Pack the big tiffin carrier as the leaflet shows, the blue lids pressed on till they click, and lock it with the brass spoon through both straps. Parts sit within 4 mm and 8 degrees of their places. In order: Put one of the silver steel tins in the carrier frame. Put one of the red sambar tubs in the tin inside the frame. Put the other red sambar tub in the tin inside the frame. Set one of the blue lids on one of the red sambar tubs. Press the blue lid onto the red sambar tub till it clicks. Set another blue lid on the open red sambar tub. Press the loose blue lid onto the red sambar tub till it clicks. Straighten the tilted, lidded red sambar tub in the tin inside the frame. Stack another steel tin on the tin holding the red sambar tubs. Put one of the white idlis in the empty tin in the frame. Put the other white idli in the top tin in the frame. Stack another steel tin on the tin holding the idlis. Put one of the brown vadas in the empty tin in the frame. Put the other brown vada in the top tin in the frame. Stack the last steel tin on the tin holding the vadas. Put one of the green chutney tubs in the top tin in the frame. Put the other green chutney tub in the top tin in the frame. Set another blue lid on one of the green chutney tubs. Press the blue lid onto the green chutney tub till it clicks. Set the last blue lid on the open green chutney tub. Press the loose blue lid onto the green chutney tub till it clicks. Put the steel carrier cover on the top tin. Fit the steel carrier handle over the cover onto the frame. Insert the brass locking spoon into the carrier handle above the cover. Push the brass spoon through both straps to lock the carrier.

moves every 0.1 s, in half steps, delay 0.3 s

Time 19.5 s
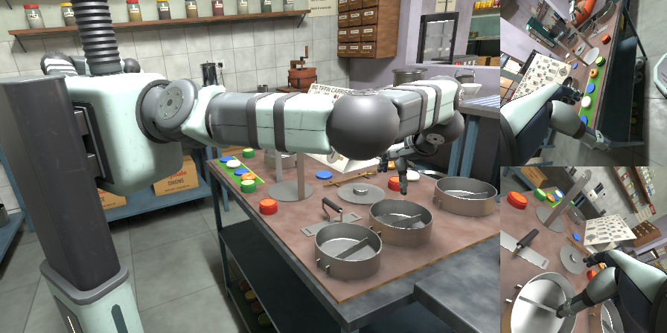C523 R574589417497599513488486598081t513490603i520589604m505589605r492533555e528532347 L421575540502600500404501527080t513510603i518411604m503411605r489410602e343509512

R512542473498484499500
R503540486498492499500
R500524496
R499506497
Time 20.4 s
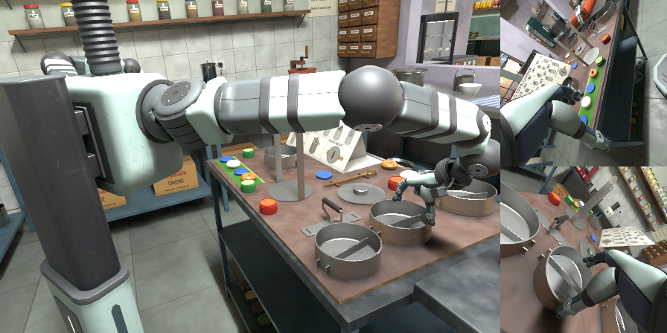C523 R581602405495599512466487593081t513489603i520589604m505589605r492533555e535526360 L421575540502600500404501527080t513510603i518411604m503411605r489410602e343509512

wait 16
R497512501
R499528502
R500534500
R498534499
R496534499
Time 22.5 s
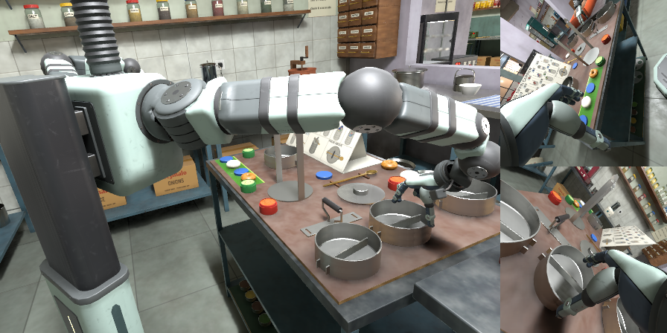C523 R581603406495599512467487593081t513489603i520589604m505589605r492533555e535527360 L421575540502600500404501527080t513510603i518411604m503411605r489410602e343509512

R498534499
R498532499
R498528499
R499516497
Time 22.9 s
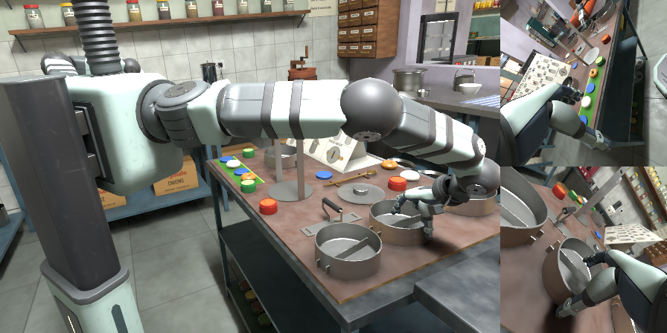C523 R581612406495599512467487593081t513489603i520589604m505589605r492533555e536531362 L421575541501600500404501527080t513510603i518411604m503411605r489410602e343509512

hold
hold
Rt500506501i500495501m500498500
Rt500509501i500492501m500495500
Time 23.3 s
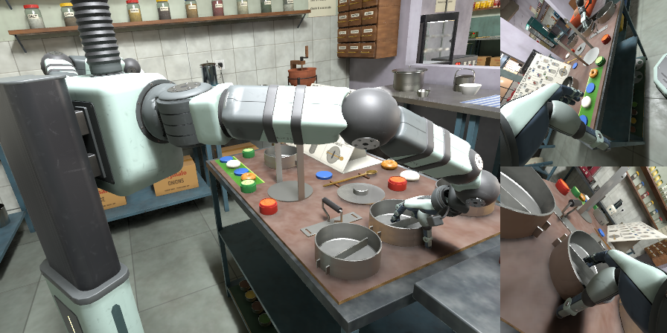C523 R581617406495599512466487593081t513489603i520589604m505589605r492533555e536534364 L421575541501600500404501527080t513510603i518411604m503411605r489410602e343509512

Rt500509501
Rt500506500i500494500m500495500
Rt500506500i500501500m500495500
Rt500501500m500495500
Rm500495500
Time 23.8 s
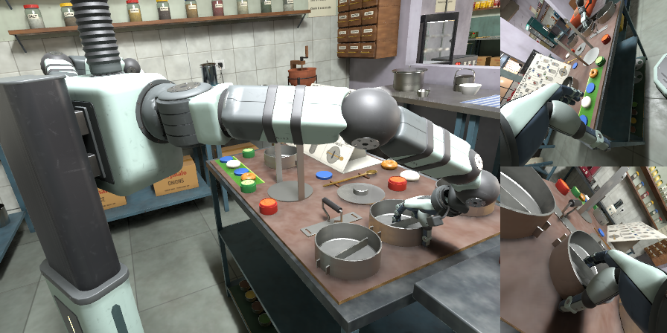C523 R581617406495599512467487593074t513497604i519582605m505586605r492533555e536534363 L421575541502600500404501527080t513510603i518411604m503411605r489410602e343509512

Rt500511501i500492501
Rt501533497i499483501m500487499r500500498
Rt503550489i499475500m500478497
Rt504553485i499473499m500475496r500500497
Ri499472499m500474496
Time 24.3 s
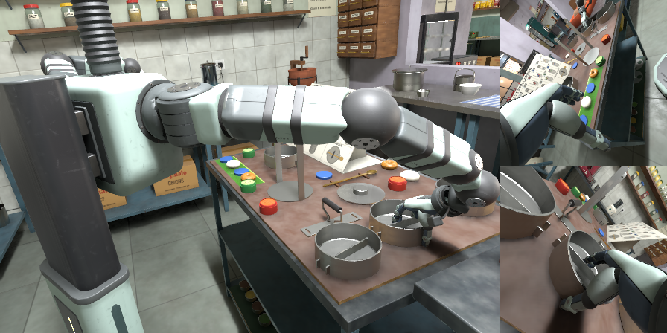C523 R581617406495599512467487593070t513499604i520582605m505581605r492533555e536534363 L421575541502600500404501527080t513510603i518411604m503411605r489410602e343509512

Rr500500498
Rm499474496r500500498
Rt506552485r500500498
hold
Rr500500498
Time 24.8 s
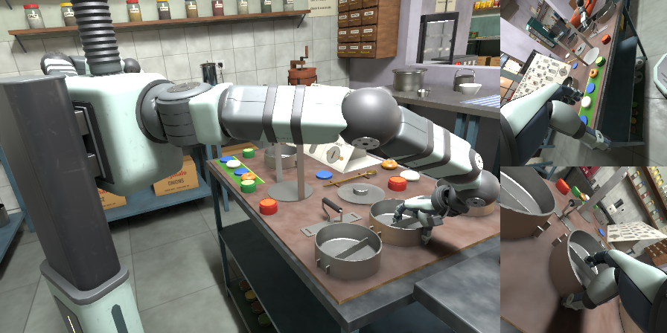C523 R581617406495599511467488593066t512502605i521580605m506580605r492534552e536534363 L421575540502600500404501527080t513510603i518411604m503411605r489410602e343509512

hold
hold
R496498500t506552484r500501498
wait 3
R496472500502502501500r500501499
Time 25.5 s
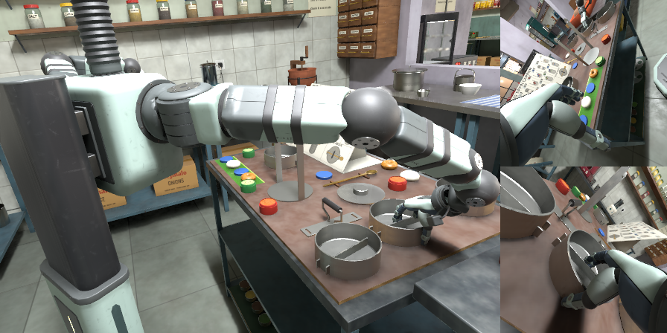C523 R581617406495599511466488593066t513502605i520580605m506580605r492534549e536534363 L421575540501600500404501527080t513510603i518411604m503411605r489410602e343509512

R492444505502506501500
R480420520502518501500e480474450
R463410535499528502500e468496432
R449408545499532502500
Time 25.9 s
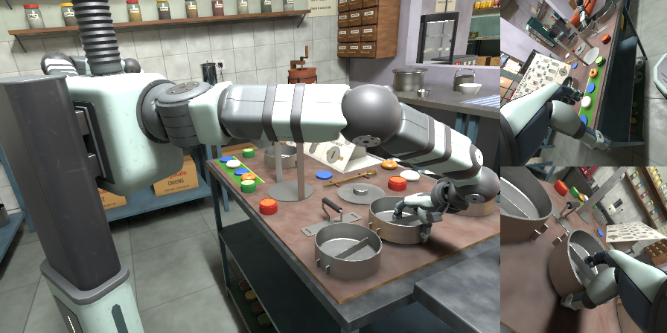C523 R581614406495599512468487594066t514502605i520580605m506580605r492535547e536533362 L421575541501600500404501527080t513510603i518411604m503411605r489410602e343509512

R445416550501534503500
R444422552500536504500
R445424554500538504500
R447424555501538503500
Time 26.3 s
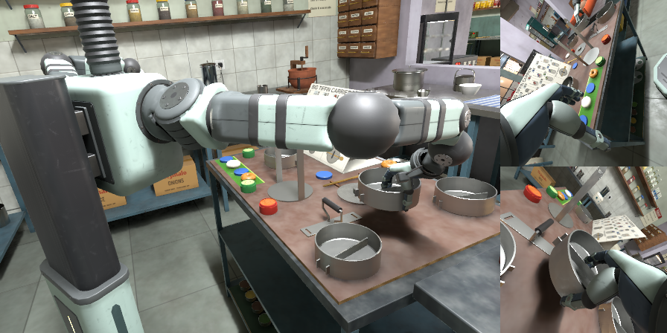C523 R573595414497599513488487598066t514502605i520580605m506580605r492535547e529532348 L421575540502600500404501527080t513510603i518411604m503411605r489410602e342509512

R447420555501538503500
R445420554503536503500
R447420555503536503500
R451422556503538503500
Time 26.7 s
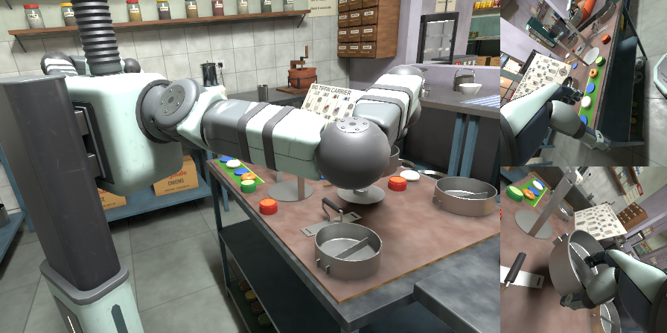C523 R562579427499599513517487598066t515502604i520580605m506580605r492535547e523539341 L421575541501600500404501527080t513510603i518411604m503411605r489410602e343509512

R450426558503538503500t503552485r500501500
R447432561502538505500
R444438562502538505500
R437446564503538503500
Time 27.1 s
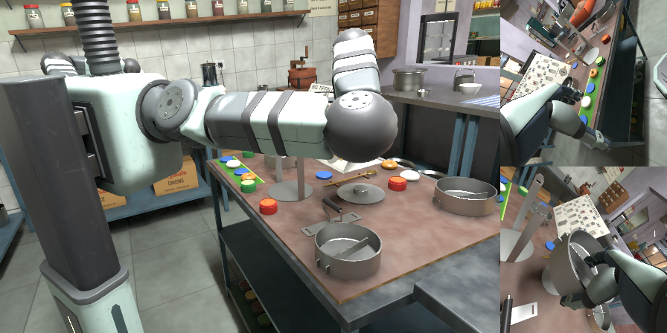C523 R551562439502599515545486588066t515502604i520580605m505580605r492536547e527532345 L421575540501600500404501527080t513510603i518411604m503411605r489410602e343509512

R427454564504538501500e490366607
R416466565504536501500e459352619
R410476562503534503500e425352626
R407484561503534503500t502552484e405374633
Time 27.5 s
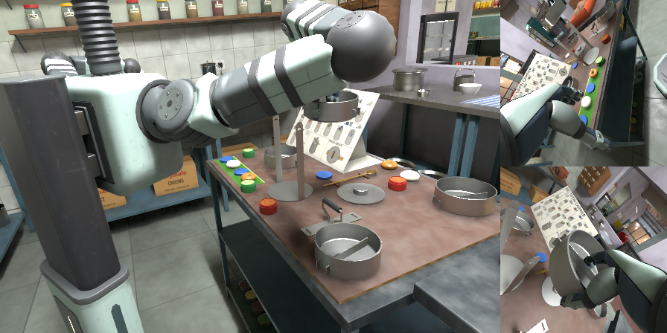C523 R538550453504599515568486572066t514502605i520580605m505580605r492536547e531509361 L421575541501600500404501527080t513510603i518411604m503411605r489410602e343509512

R409492560504534501500e394404633
R418502559504532501500e393434626
R437512555502526501500e402462606
R469518542502518501500e431484575
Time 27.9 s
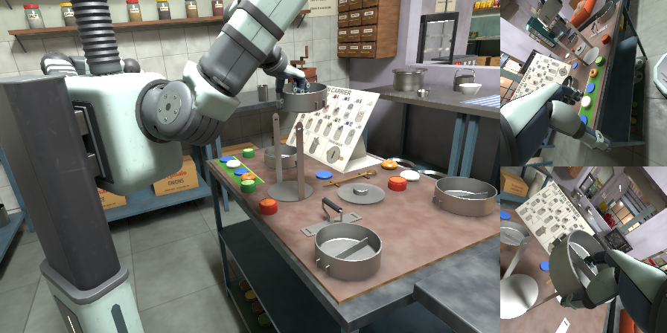C523 R519545467507599515585486552066t513502605i520580605m505580605r492536547e517478387 L421575541502600500404501527080t513510603i518411604m503411605r489410602e343509512

R499518525502510501500e469500544
R509510510502504501500
R504502500
Rt506552485
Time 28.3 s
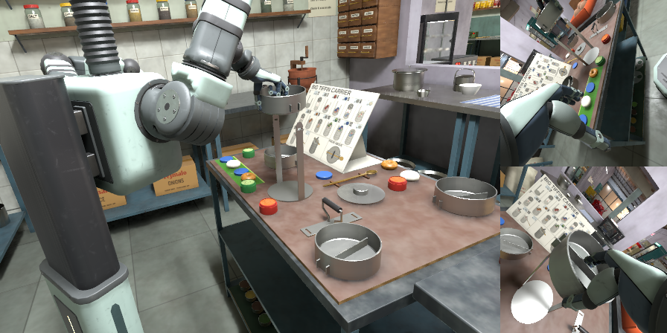C523 R508548479510598515592485536066t511502604i520580605m506580605r492536547e497468410 L420575541502600500404502527080t513510603i518411604m503411605r489410602e343509512

hold
hold
hold
R504498495
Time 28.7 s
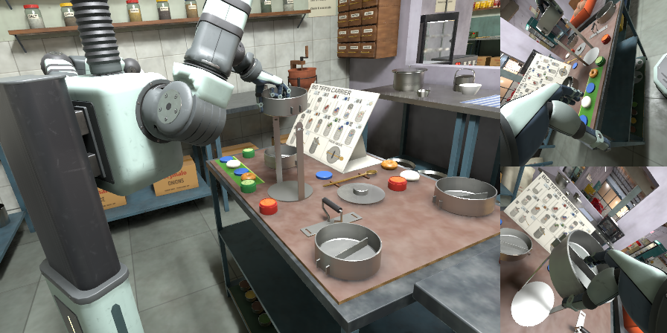C523 R509549479509598515593486535066t512502604i520580605m506580605r492536547e496468412 L421575541502600500404501527080t513510603i518411604m503411605r489410602e343509512

hold
R502498494
Rt506552484i497472498
hold
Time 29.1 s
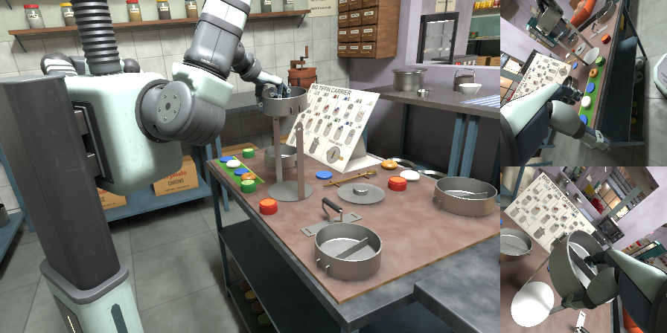C523 R509549479509598515593486535066t512502605i520580605m506580605r492536547e496468412 L421575541502600500404502527080t513510603i518411604m503411605r489410602e343509512

hold
R503510497499500502500
R506522496500502504500
R507526494
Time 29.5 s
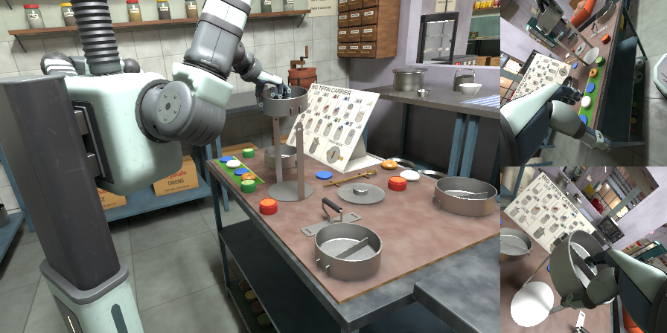C523 R510549479509598515593486535066t514502605i519580605m505580605r492536547e496468412 L421575541502600500404502527080t513510603i518411604m503411605r489410602e343509512

R507524492501500503500
R505516491
R504510491498500499500t502552485
R500510494494500498500
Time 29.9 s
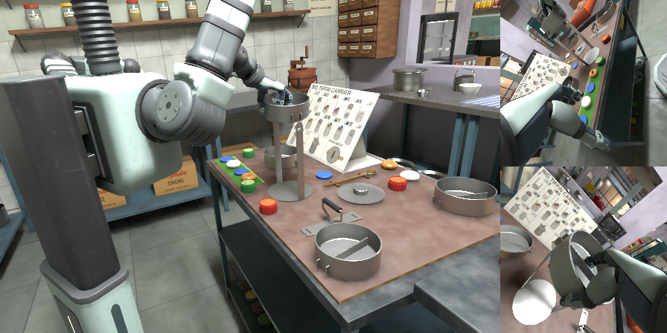C523 R511554479507599515593488534066t515502605i519580605m505579605r492536547e498470413 L421575541502600500404502527080t513510603i518411604m503411605r489410602e343509512

R499514497493500497500
R498518499493500497500
R501520498494500498500t503552484i499473499
R501522498
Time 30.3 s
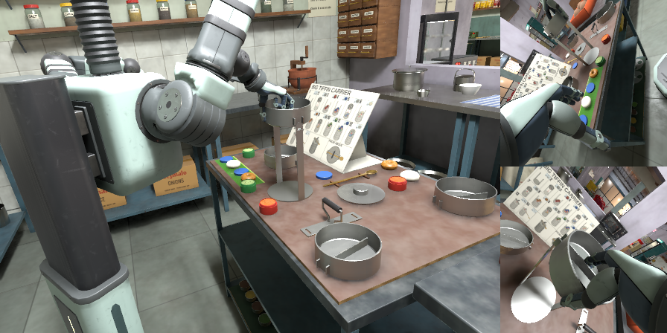C523 R511557478508599513593488535066t514501605i519580605m505579605r492536547e499471415 L421575541502600500404502527080t513510603i518411604m503411605r489410602e342509512

R501526498498502499500
R501532498496502499500
R500536500494500498500
R500548500
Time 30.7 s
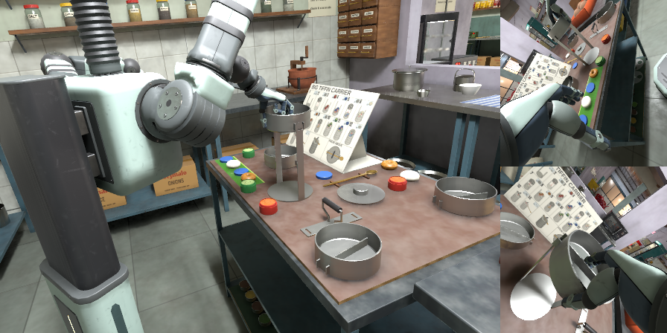C523 R511562478509599509593489535066t512502604i519580605m505580605r492536547e498473419 L421575541502600500404502527080t513510603i518411604m503411605r489410602e342509512

R501560498
R501570498e509546550
R501574498e508554552
R501578498
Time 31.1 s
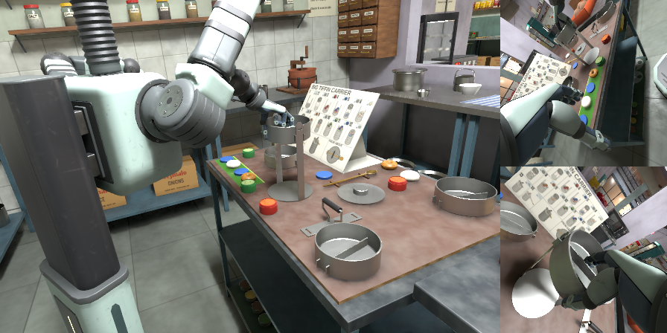C523 R511572479510599506593489536066t512502604i520580605m505580605r492536547e497477426 L421575541502600500404502527080t513510603i518411604m503411605r489410602e343509512

R499578497
R499578497
R501578498
R501578498
